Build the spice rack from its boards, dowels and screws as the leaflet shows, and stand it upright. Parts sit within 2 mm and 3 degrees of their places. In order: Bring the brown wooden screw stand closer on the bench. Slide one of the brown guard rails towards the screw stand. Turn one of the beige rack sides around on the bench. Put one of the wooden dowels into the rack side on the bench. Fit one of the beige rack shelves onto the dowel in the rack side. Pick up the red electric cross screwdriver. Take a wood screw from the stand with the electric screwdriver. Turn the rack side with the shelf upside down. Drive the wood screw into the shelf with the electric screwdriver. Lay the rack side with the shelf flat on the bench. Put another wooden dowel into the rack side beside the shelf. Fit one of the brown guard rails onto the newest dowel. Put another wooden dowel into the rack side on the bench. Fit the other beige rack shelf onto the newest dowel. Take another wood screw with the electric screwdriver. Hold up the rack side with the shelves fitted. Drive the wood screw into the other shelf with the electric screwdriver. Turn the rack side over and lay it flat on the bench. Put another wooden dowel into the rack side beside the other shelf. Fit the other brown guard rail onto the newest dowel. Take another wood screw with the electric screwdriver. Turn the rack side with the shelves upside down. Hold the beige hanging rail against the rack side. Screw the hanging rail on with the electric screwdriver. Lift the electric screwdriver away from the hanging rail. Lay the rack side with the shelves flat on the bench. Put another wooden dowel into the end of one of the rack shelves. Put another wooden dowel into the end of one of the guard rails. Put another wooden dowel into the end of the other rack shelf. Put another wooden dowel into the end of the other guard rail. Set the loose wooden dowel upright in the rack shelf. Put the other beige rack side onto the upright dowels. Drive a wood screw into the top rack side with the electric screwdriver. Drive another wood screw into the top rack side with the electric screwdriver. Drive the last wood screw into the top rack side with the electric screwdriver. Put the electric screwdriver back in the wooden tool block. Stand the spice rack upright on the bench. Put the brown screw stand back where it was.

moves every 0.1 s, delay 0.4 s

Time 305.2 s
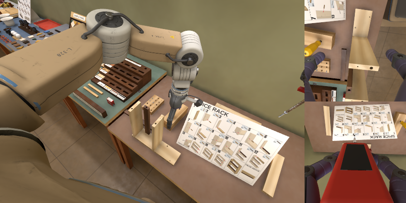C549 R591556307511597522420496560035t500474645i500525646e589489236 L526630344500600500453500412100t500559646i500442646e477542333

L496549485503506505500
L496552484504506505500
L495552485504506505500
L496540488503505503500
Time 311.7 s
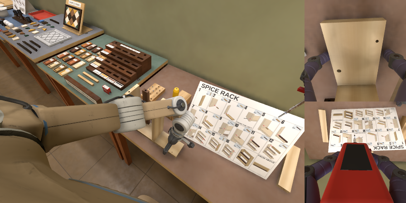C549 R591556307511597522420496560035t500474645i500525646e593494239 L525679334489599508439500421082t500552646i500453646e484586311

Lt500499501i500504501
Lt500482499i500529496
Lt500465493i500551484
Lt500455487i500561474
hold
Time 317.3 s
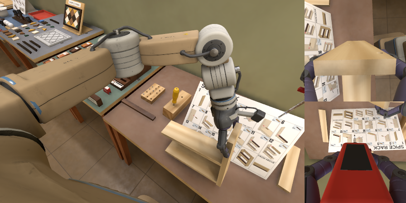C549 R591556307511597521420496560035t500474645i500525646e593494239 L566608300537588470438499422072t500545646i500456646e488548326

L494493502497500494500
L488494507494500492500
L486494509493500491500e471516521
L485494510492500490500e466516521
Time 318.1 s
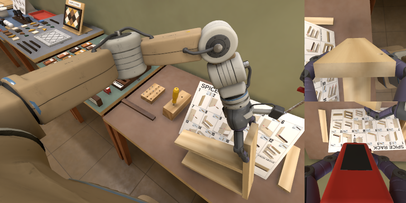C549 R591556307511597522420496560035t500474645i500525646e593494239 L569601298549578461438500421072t500545646i500456646e481552330

L479494514493501490500
L473493519494500492500
L468492523496500495500
L465493525498500497500
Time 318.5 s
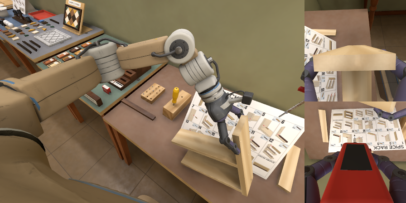C549 R591556307511597522420496560035t500474645i500525646e593494239 L563599303561563452438500422072t500545646i500456646e466561335

L465495525499500498500
L465498525
L465500525
L468502523
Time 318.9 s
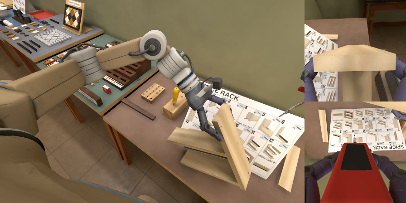C549 R591556307511597522420496560035t500474645i500525646e593494239 L551595312566554448438500421072t500545646i500456646e451564338

L472503520
L479503515
L485503509e494493502
L493502503e498494501
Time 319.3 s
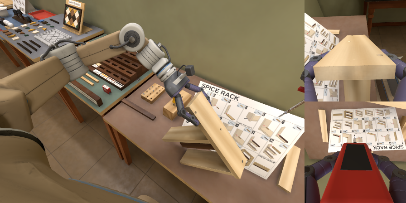C549 R592556307511597522420496560035t500474645i500525646e593494239 L537595324567553448438500421072t500545646i500456646e439562339

hold
L500501498
hold
L499501498
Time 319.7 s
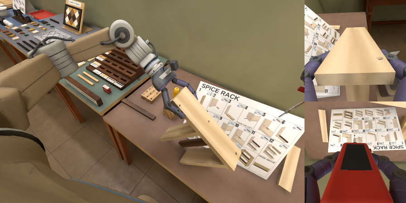C549 R592556307511597521420496560035t500474645i500525646e594494239 L530596329567552447438500421072t500545646i500456646e434561339

L495502501
L489504506501500502500
L481505512502500503500
L476506516503500504500
L471510520504500505500
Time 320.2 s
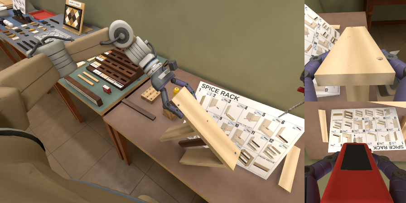C549 R592556307511597521420496560035t500474645i500525646e594494239 L530596329567553447438500421072t500545646i500456646e434560339

L469513522504500505500e494486502
L468516523504500506500e496483502
L469518522504500506500e499484502
L474517519504500505500e501486501
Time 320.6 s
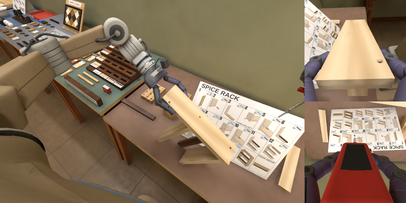C549 R592556307511597521420496560035t500474645i500525646e594494239 L521599336565556449439500421072t500545646i500456646e430557339

L479515515504500504500
L485511510503500504500
L491507505502500503500
L502503497
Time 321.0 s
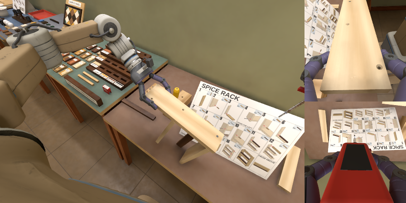C549 R592556307512597521420496560035t500474645i500525646e594494239 L508606346561563452439500421072t500545646i500456646e427551339

L513501488
L524501479
L533501473
L540501467
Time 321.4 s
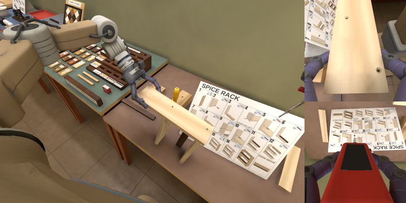C549 R592556307511597521420496560035t500474645i500525646e594494239 L502611351559567454439500421072t500545646i500456646e427550340

L544501464
L548502461
L547502461
L547501461
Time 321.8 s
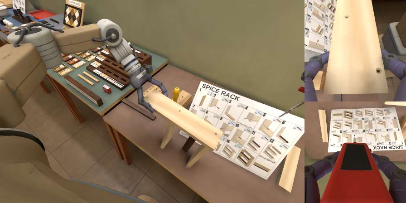C549 R592556307511597521420496560035t500474645i500525646e594494239 L512612343558567454439500421072t500545646i500456646e430554340

L547501462
L546501463
L544501464
L538501468
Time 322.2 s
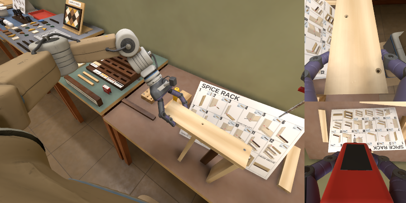C549 R592556307511597521420496560035t500474645i500525646e594494239 L532613328558567454439500421072t500545646i500456646e441561340

L531501473
L522500480
L514500487
L505503495
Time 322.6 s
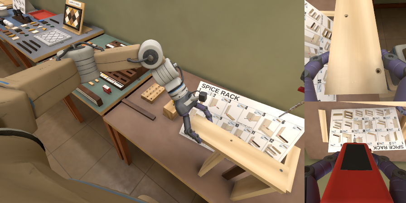C549 R592556307511597521420496560035t500474645i500525646e593494239 L550614313558567454438500421072t500545646i500456646e457564337

L497506501e500500500
L493506503e496498502
L494504503e497500501
L496502501e499501500
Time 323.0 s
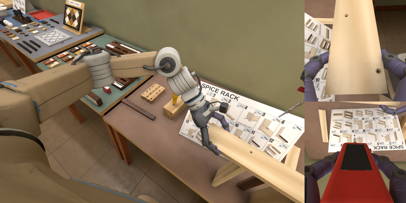C549 R591556307511597521420496560035t500474645i500525646e593494239 L559614306558567454438500421072t500545646i500456646e463566335

hold
hold
hold
R491506494497500502500e495500503
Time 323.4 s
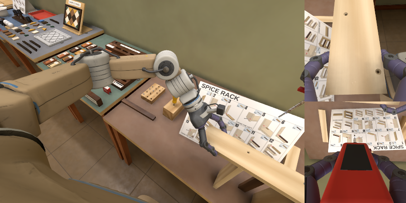C549 R591556307511597521420496560035t500474645i500525646e593494239 L557617308559567454438500421072t500545646i500456646e461566335

R481516489493501505500e491499505
R473524484489501507500e489500508
R469528482487501508500e488503511
R474524484488501507500e490504510
